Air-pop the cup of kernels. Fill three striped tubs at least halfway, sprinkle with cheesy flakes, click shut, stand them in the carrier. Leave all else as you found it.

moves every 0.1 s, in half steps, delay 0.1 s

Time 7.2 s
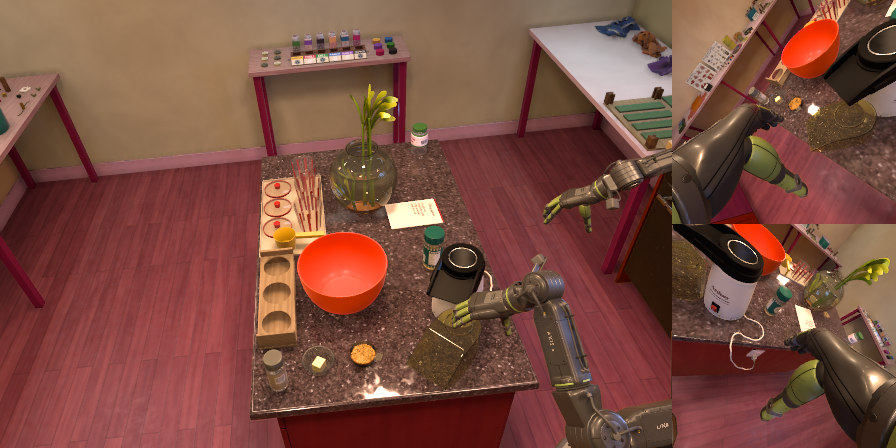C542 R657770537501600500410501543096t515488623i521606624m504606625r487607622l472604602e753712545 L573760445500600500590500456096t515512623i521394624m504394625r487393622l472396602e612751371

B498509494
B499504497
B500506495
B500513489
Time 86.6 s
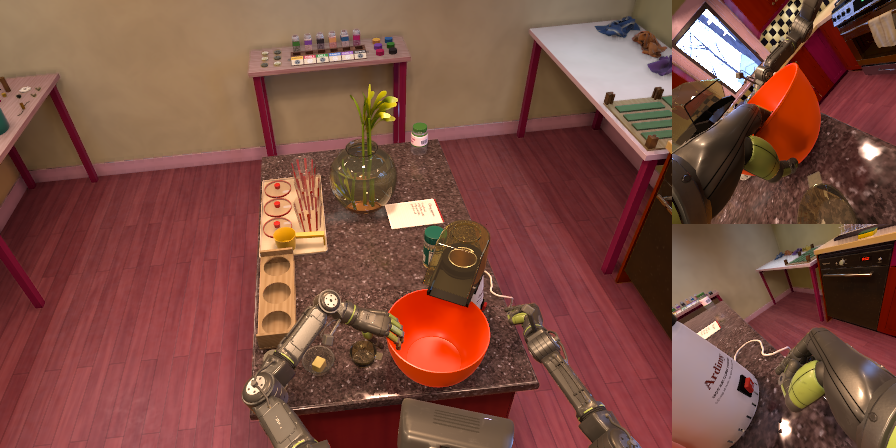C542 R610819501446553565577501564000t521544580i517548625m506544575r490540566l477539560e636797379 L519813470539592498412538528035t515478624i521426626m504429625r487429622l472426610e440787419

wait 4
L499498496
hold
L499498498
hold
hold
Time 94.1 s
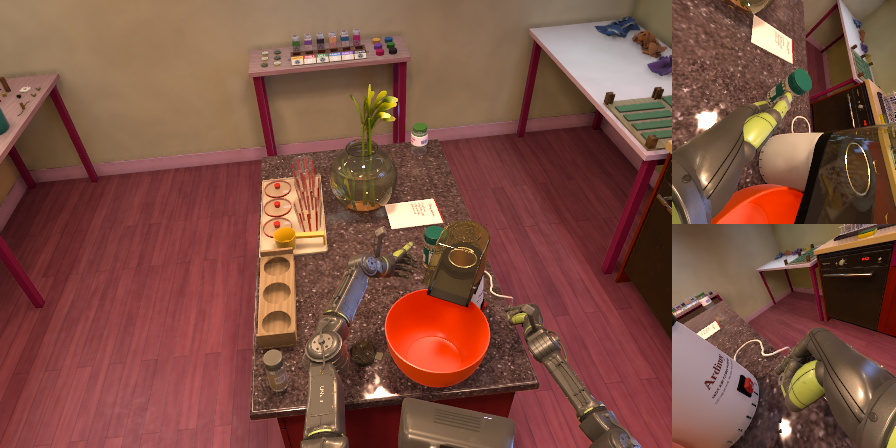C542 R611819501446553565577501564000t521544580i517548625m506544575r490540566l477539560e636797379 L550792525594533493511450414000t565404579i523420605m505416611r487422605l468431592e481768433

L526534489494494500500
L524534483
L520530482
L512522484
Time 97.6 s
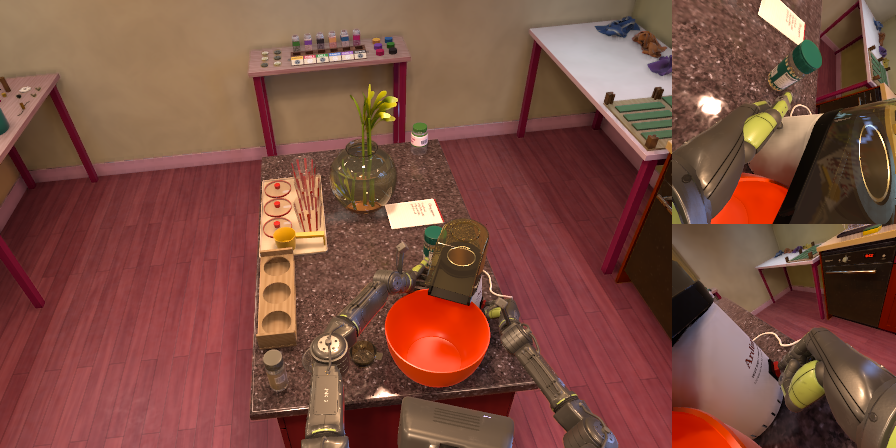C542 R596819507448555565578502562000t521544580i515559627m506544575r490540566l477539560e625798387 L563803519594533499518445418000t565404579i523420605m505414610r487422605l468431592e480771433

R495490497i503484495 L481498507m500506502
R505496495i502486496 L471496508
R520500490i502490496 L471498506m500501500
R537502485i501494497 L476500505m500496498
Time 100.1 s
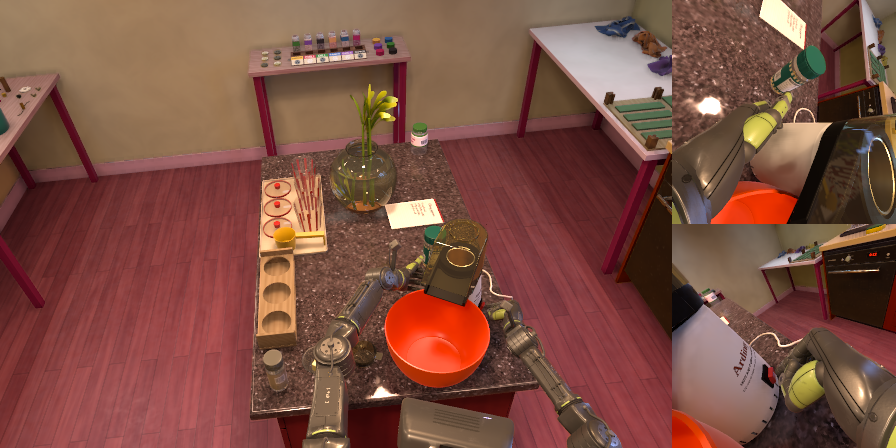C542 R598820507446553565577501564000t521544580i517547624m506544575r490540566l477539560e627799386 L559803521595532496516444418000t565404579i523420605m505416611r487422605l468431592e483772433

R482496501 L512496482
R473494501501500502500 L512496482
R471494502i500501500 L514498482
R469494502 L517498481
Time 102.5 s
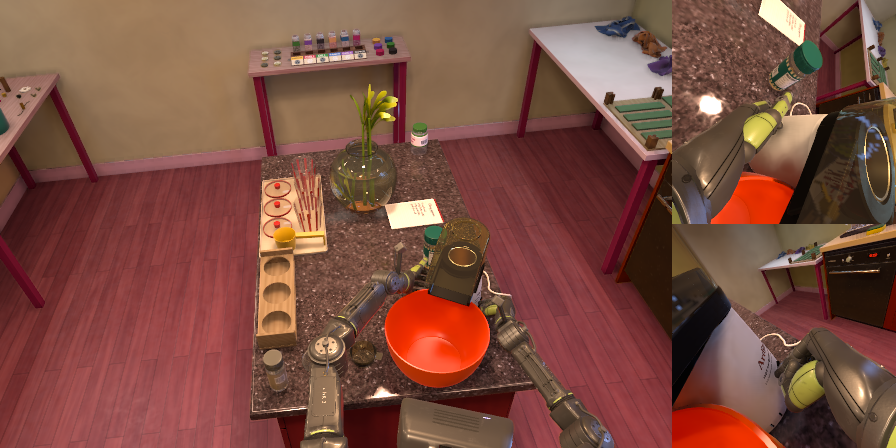C542 R592817508446553565578501563000t521543581i518543623m506544575r490540566l477539560e624798388 L562803518594533498518445418000t565404579i523420605m505417611r487422605l468431592e479772433

Ri500496498
Ri500498499
Ri500499500
Ri499500500
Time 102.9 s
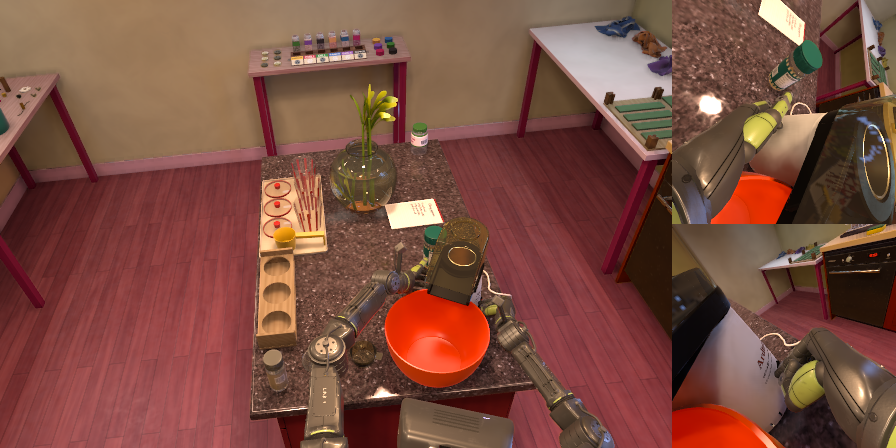C542 R593817508446553565578501563000t521544580i518542622m506544575r490540566l477539560e624798388 L562803519594533498518445418000t565404579i523420605m505415611r487422605l468431592e480772433

Ri499502501 Lm499502502
Ri499500500
Ri499500500
Ri499501500 L517500487
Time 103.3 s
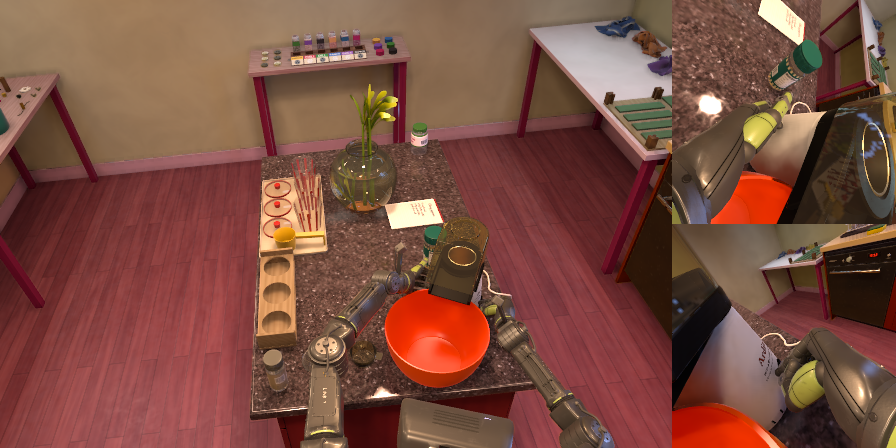C542 R592816508446553565578501563000t521544580i518545624m506544575r490540566l477539560e624798388 L562803518594533498517445418000t565404579i523420605m505415611r487422605l468431592e480772433

Ri499501500 Lm500503502
hold
Ri499502500
Ri499501500
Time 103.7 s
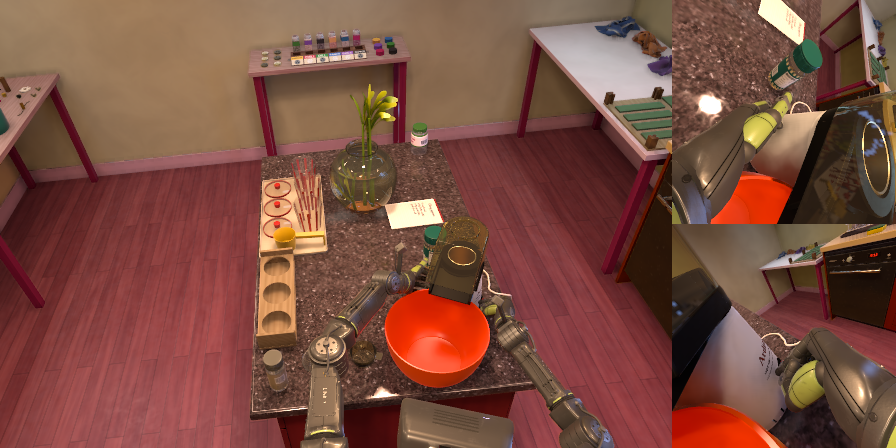C542 R592816508446553565578501563000t521544580i517546624m506544575r490540566l477539560e623798388 L562803518594533498517445418000t565404579i523420605m505415611r487422605l468431592e480772433

hold
hold
Lm500504501
hold
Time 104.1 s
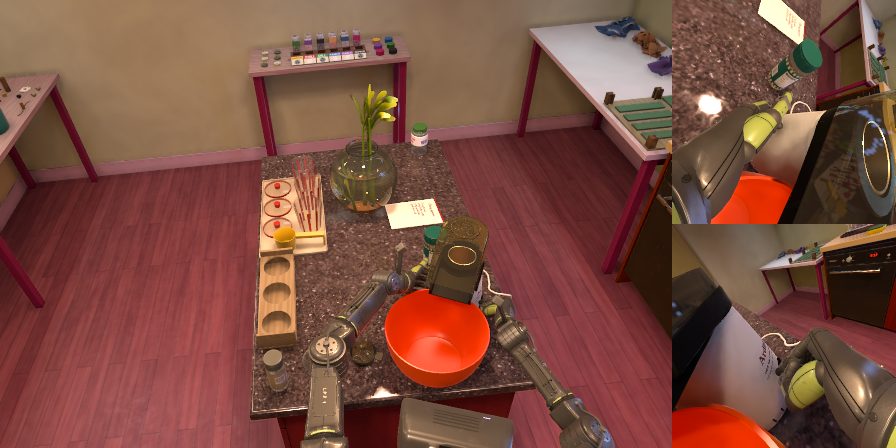C542 R592816508446553565578501563000t521544580i517546624m506544575r490540566l477539560e623798388 L562803518594533498517445418000t565404579i523420605m505415611r487422605l468431592e480772433

hold
Ri499501500
hold
Ri499502501
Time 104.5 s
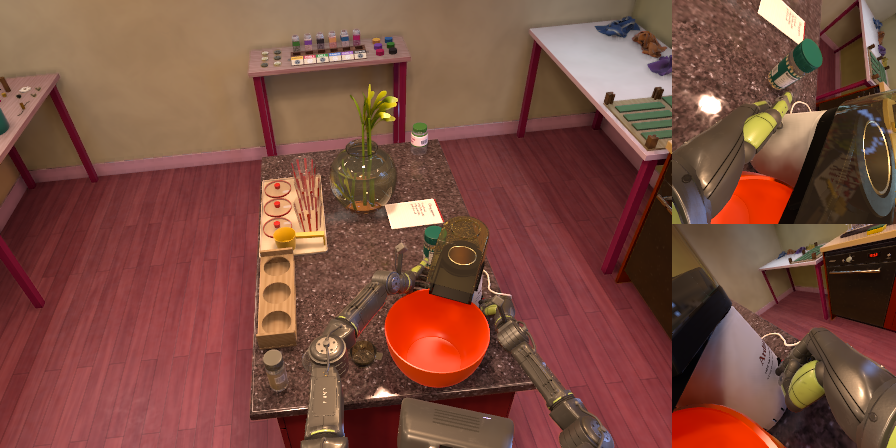C542 R592817508446553565578501563000t521544580i517546624m506544575r490540566l477539560e624798388 L562803518594533498517445418000t565404579i523420605m505415611r487422605l468431592e480772433

hold
Ri499502501
Ri499502500
R491498498500496500500i499501500 L514498492499506496500m500504502
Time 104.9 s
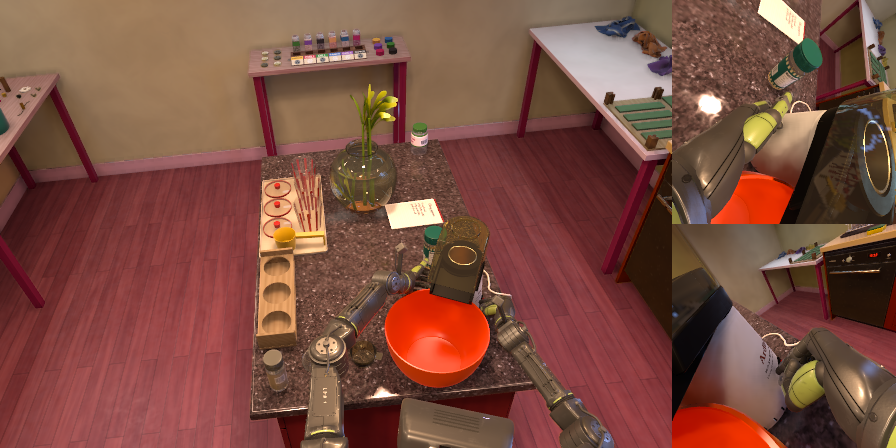C542 R592816508446553565578501563000t521544580i517549625m506544575r490540566l477539560e624798388 L562803518594533498517445418000t565404579i523420605m505416611r487422605l468431592e480772433

R487494497502494501500 L512498499497508497500
R491496496 L501500504497506497500
R503502495502496501500i500496499 L486498508499504496500m500502502
R519504493 L477498507m500501501
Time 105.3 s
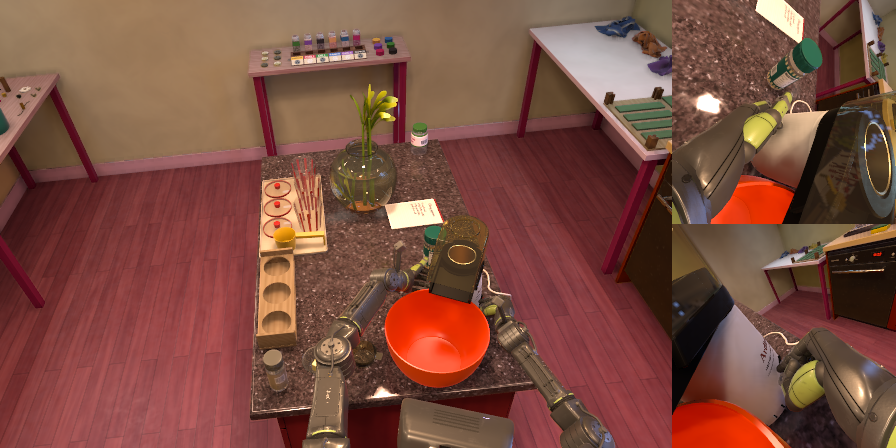C542 R592816508445552565576501565000t521544580i516553626m506544575r490540566l477539560e624798388 L562803520595532495515444419000t565404579i523420605m504418612r487422605l468431592e484773433

R535504486i500497499e522494490 L478498504m500498499
R546504479e531494483 L484498500
R557506474e535498476 L491496496m500497499
R545506477e526500480 L493496496
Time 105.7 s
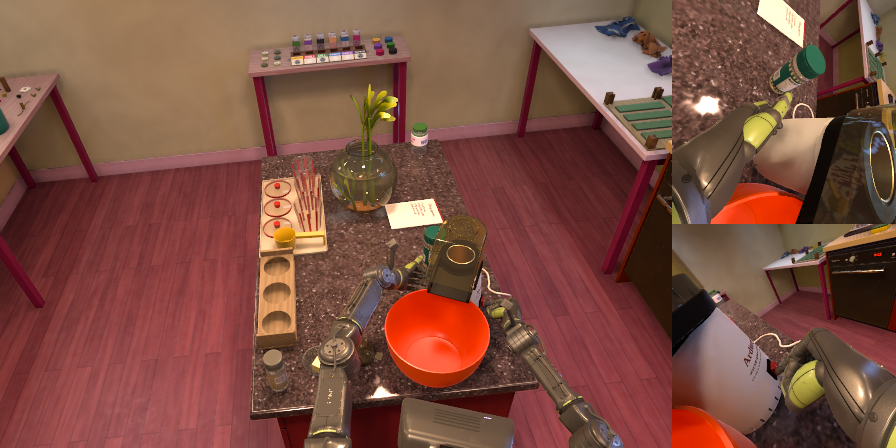C542 R598818506444552564576501565000t521544580i517548624m506544575r490540566l477539560e629798384 L558803522595531494513443419000t565404579i523420605m505417612r487422605l468431592e486773433

R520502488e510498493
R503498495
L496498495
hold
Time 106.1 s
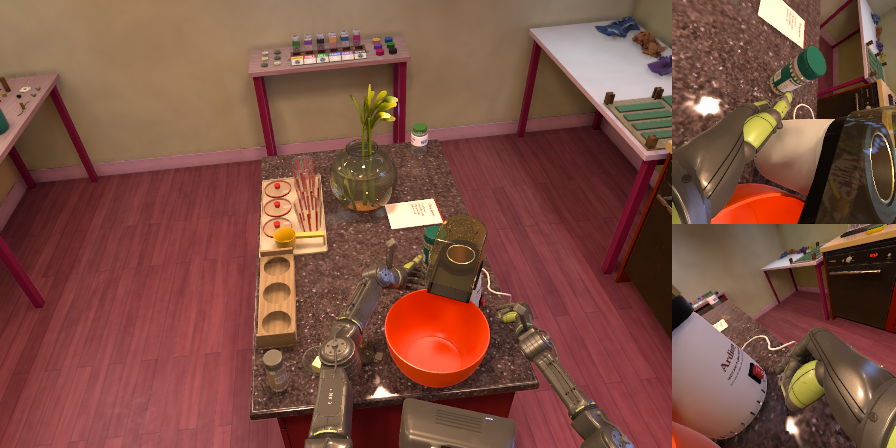C542 R604819503444552564576501566000t521544580i517548624m506544575r490540566l477539560e633798381 L557803523595531494513443419000t565404579i523420605m505416611r487422605l468431592e486773433

hold
R491498513 L501496498500496500500
R485500527499496498500 L505496503501492502500
R482500532 L507496504501490502500
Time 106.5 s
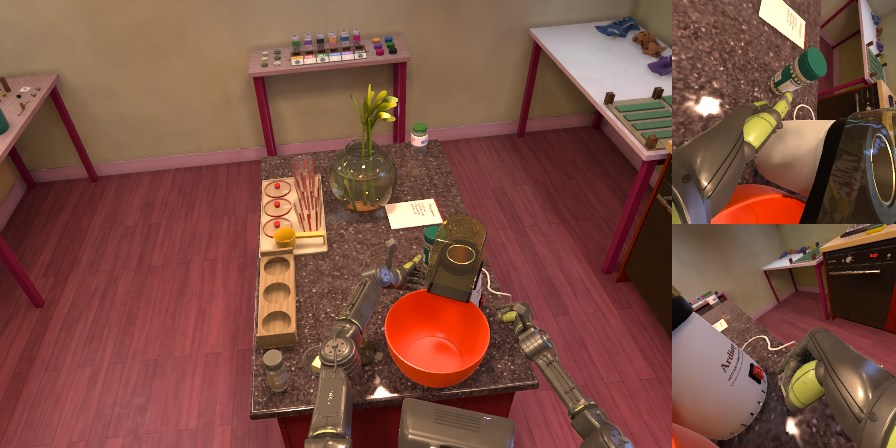C542 R604819504444552564576501565000t521544580i517548624m506544575r490540566l477539560e632798382 L557803523595531495514443419000t565404579i523420605m505416611r487422605l468431592e486773433

R483500530498496499500 L509496504501490502500
R481498520 L510496497
R482496509 L513496488
R482498501 L514496484
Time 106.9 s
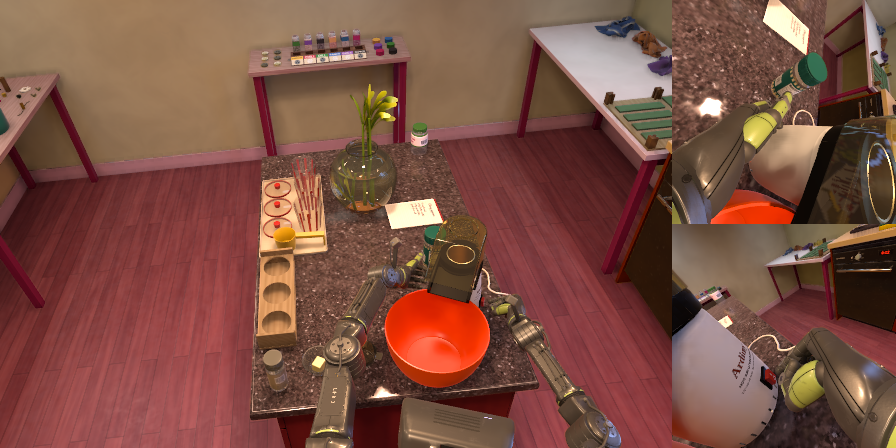C542 R600819511442553562573501568000t521544580i517548624m506544575r490540566l477539560e626794389 L560803525595532501520444420000t565404579i523420605m505416611r487422605l468431592e489772433

R481496499 L514496482
R481498497 L512496482
R479498498i500501500 L514496482e494494500
R475496499e488498508 L517496479m500501500e496492501
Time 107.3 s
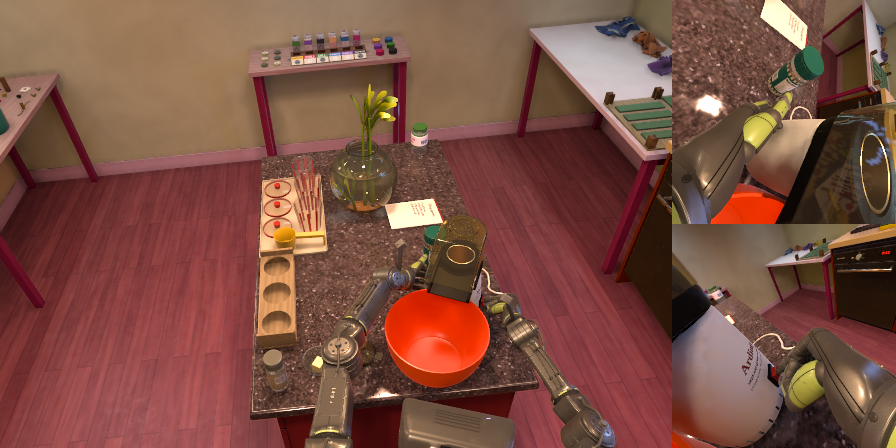C542 R597819511443554562574501567000t521544580i517549625m506544575r490540566l477539560e624795389 L563803523595532501520444420000t565404579i523420605m505415611r487422605l468431592e487772433

R471494500i500501500 L519498478
R469492500i500502501 L521498479m500505501
R471490500i500498500 L522500481499504498500
R475486501i501495499 L524498481m500507503
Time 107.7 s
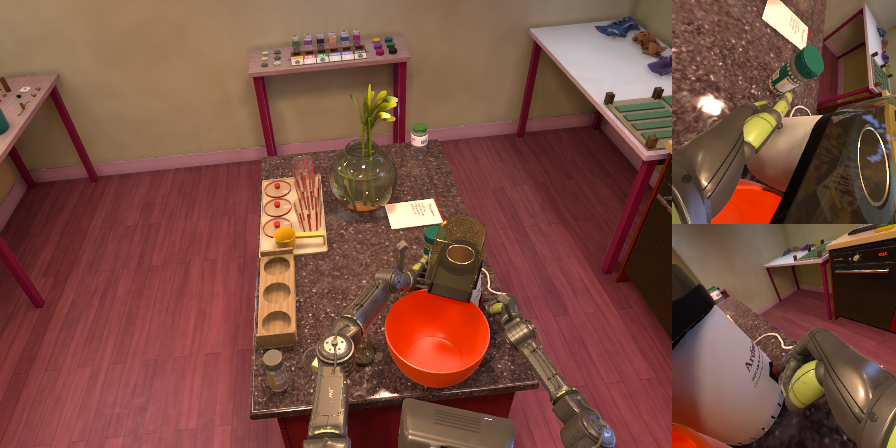C542 R596819511444554563575501566000t521544580i516555626m506544575r490540566l477539560e624795389 L563803522594533503522445420000t565404579i523420605m505412609r487422605l468431592e484771433

R480484502i501493498 L524496481m500507503
R481484499i502491498 Lm500508504
R482484497i502490497 L521496479
R496498493i502490497 L504500493m500505503
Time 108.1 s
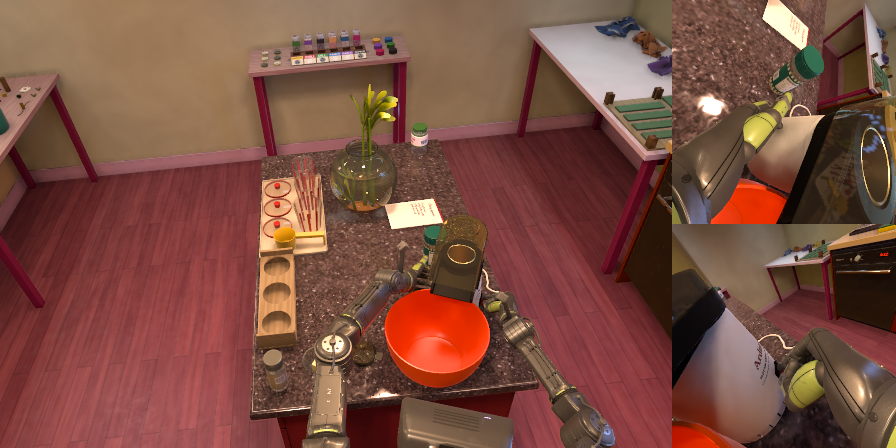C542 R594816511443554562574501567000t521544580i516553626m506544575r490540566l477539560e624794390 L563803521594533503522445419000t565404579i523420605m505415610r487422605l468431592e483770433

R503502495i501490497 L490502507m499503503
R513506496i501491497 L477500513
R525508493i501495498 L468498511m500500501
R532504489i500501500 L471498506m500497499
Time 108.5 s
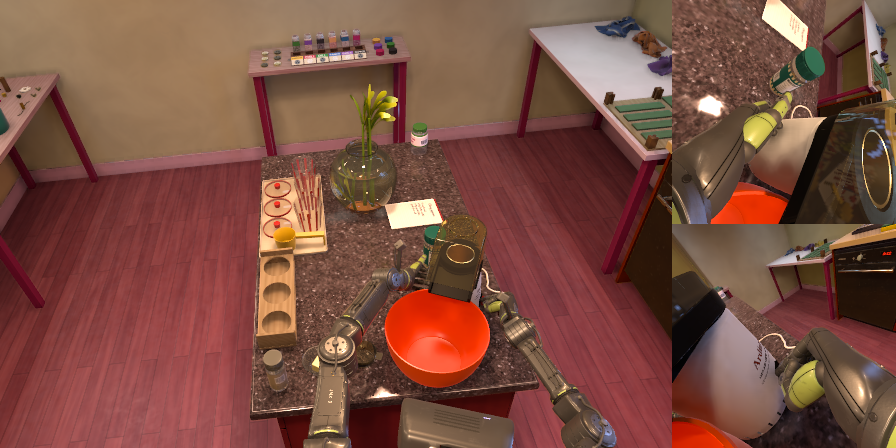C542 R595817511442553562574501568000t521544580i518545623m506544575r490540566l477539560e624795389 L561803523595532501520444419000t565404579i523420605m505420613r487422605l468431592e485772433

R537502483i499503501 L480496502m500496498
R546504479i499505502 L487496497
R551506475i500502501e531494479 L491496496
R536504481i500501500
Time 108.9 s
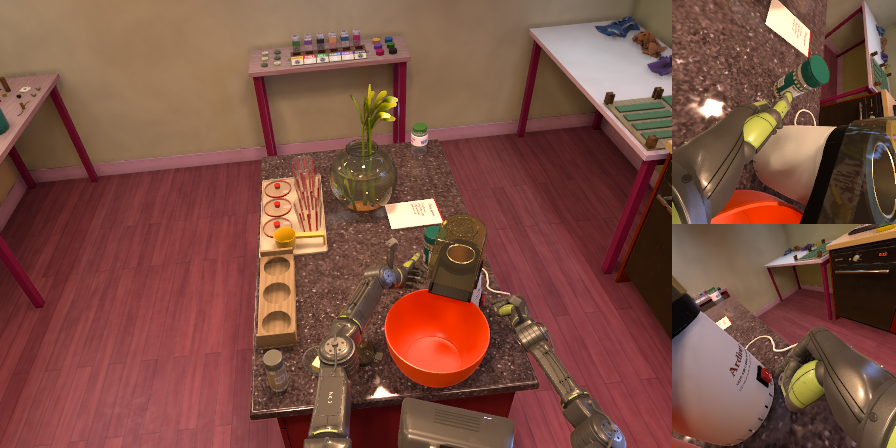C542 R604819508442553562574501568000t521544580i517547624m506544575r490540566l477539560e629795386 L557803525595532501519444419000t565404579i523420605m505417611r487422605l468431592e485772433

hold
hold
hold
hold
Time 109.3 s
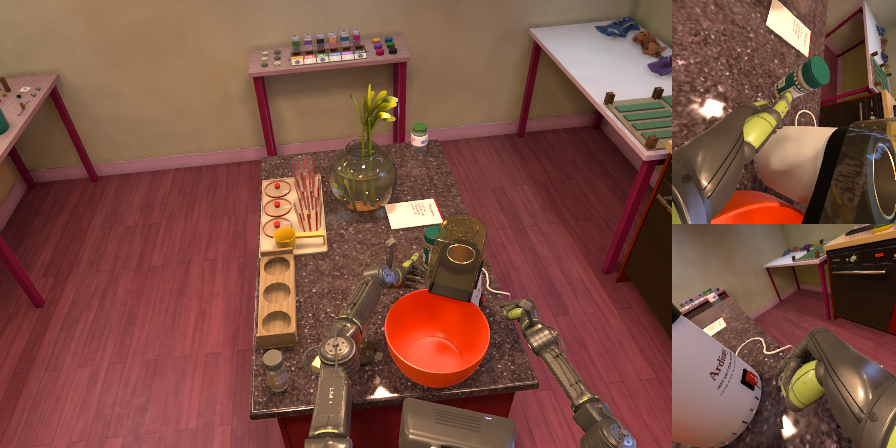C542 R608819506442553562573501568000t521544580i518545624m506544575r490540566l477539560e632794384 L556803525595532501519444419000t565404579i523420605m505416611r487422605l468431592e486772433

Ri500502501
hold
hold
Ri499501500
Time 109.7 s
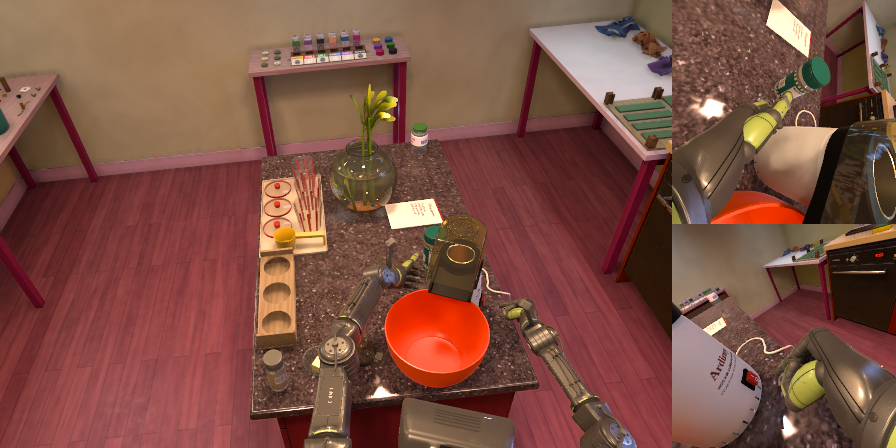C542 R608819506442553562574501568000t521544580i518547624m506544575r490540566l477539560e632794384 L556803525595532501519444419000t565404579i523420605m505416611r487422605l468431592e485772433

hold
hold
hold
hold
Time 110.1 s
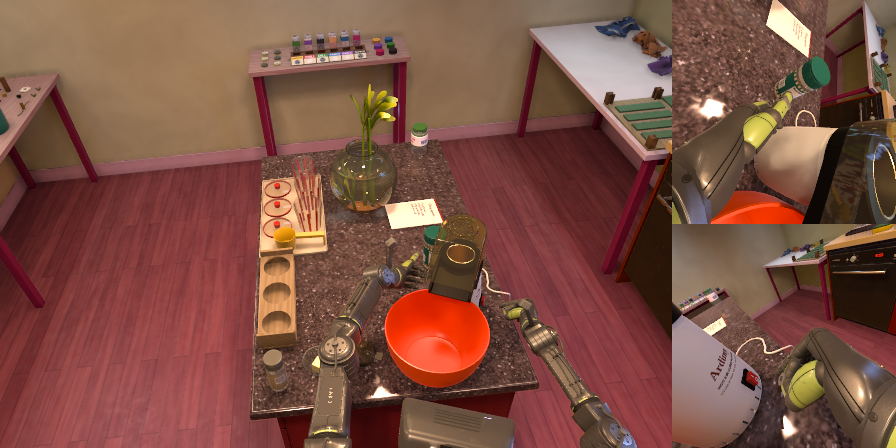C542 R608819506442553562574501568000t521544580i518546624m506544575r490540566l477539560e632794384 L556803525595532501520444419000t565404579i523420605m505416611r487422605l468431592e485772433

hold
hold
hold
hold
